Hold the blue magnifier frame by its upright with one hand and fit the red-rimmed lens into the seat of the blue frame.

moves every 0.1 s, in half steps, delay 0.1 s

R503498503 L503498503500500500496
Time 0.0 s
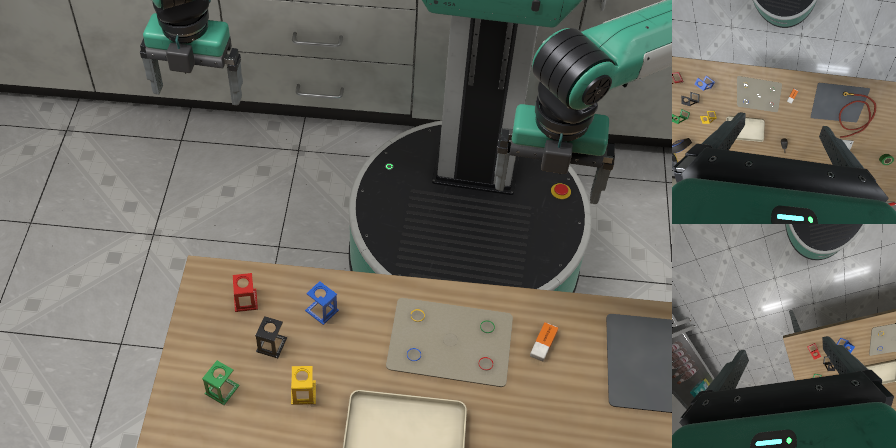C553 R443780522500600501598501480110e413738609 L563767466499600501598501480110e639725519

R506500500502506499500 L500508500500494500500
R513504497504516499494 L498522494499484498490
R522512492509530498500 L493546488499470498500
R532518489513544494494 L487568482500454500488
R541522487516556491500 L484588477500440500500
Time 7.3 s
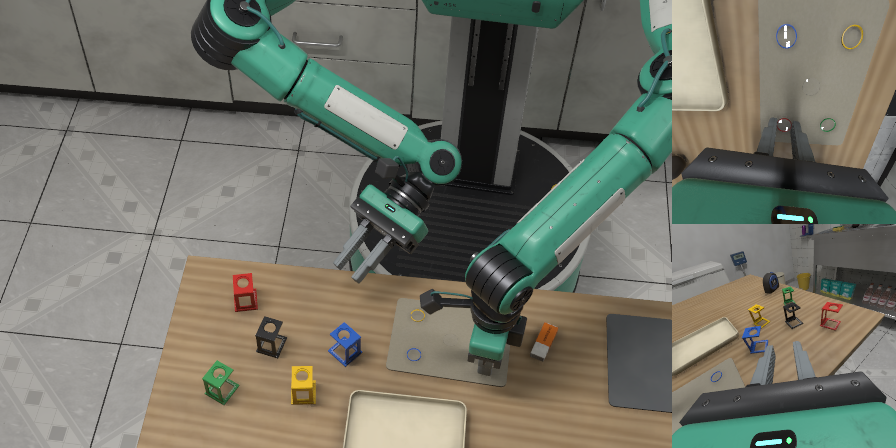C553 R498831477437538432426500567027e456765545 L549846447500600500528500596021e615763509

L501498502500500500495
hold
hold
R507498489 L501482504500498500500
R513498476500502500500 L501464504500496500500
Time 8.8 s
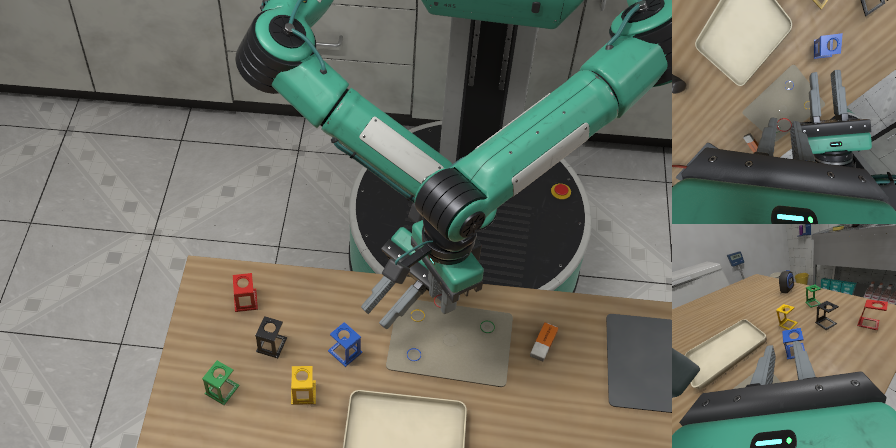C553 R508831457434538435430500571027e473770537 L528814456500600500443500582021e600745515

L469508516500466500500
L486518509500482500500
L497514505
L501504504498498501500
L503498503
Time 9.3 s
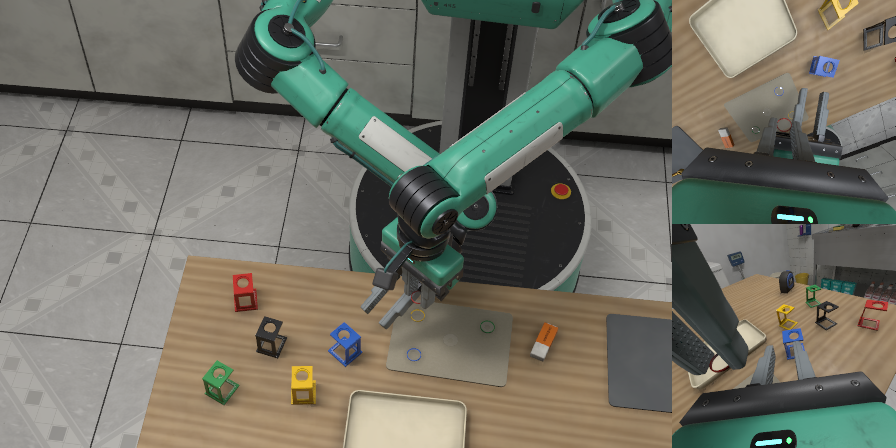C553 R508831457434538435430500571027e473770537 L523817458500600500430499571021e596747516

hold
R501498502
L501498502
R503498500
hold
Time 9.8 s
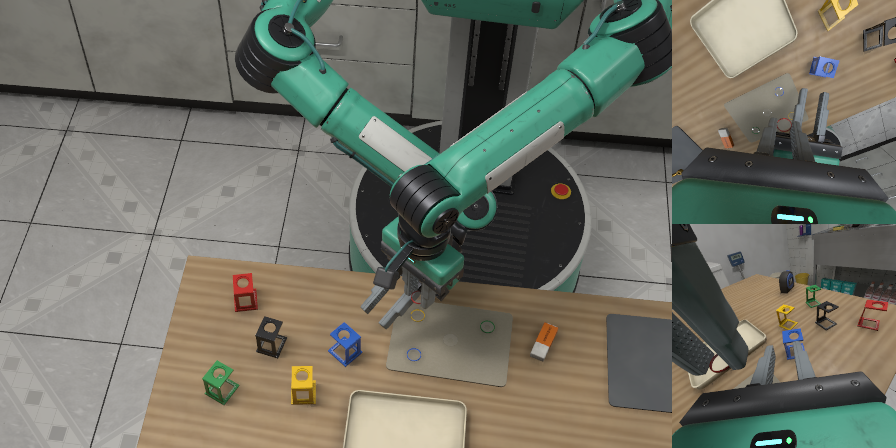C553 R508831457434538435430500571027e473770537 L523817458499600500430500571021e596747516

hold
hold
R496508498
R492520494500500500497e506512498
R487532488e510518497
R483536483
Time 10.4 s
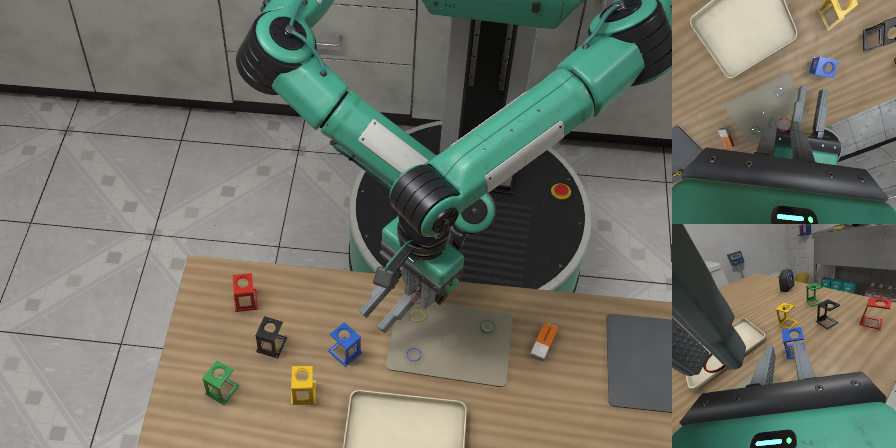C553 R507834456434538435430500571024e474772537 L523816458499600500430500571021e596746516

R479532481
R479522481
R480512483
R486506486
R492502494
